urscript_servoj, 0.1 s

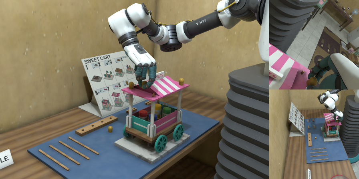R joints 14 60 116 104 -101 -62, 350 -319 295, 0 -1 -100, -14 99 -1, 9, tips 15 34 124, 24 59 125, 6 58 124, -10 43 56, -22 42 51. Torso joints 448. Base. Camera 978 381 617, -60 -72 -34, -77 63 3
servoj([0.2371, 1.0438, 2.0268, 1.8065, -1.7553, -1.0782])
rq_move(231)
set_thumb([0.015, 0.034, 0.124])
set_index([0.024, 0.059, 0.125])
set_middle([0.006, 0.058, 0.124])
set_ring([-0.010, 0.043, 0.056])
set_little([-0.022, 0.042, 0.051])
set_torso([0.448])
set_base([0.000, 0.000, 0.0000])

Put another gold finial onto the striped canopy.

servoj([0.1370, 1.1265, 2.1323, 1.8551, -1.6422, -1.0662])
rq_move(255)
set_thumb([0.017, 0.048, 0.120])
set_index([0.022, 0.050, 0.122])
set_middle([0.006, 0.053, 0.122])
set_ring([-0.010, 0.044, 0.056])
set_little([-0.022, 0.042, 0.050])
set_base([0.000, 0.000, 0.0002])
